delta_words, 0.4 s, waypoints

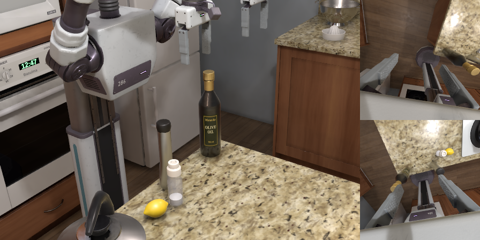R 22 417 1188, 0 100 0, -61 0 -79, 87. L 225 441 1493, 0 100 -3, -63 -2 -77, 104. Camera 807, -2 46 89, 100 5 0

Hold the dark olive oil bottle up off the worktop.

R right 17 down 2 away 26 ccw 1 close 17 L left 33 down 50 near 25 tipnear 19 cw 20 tipright 4
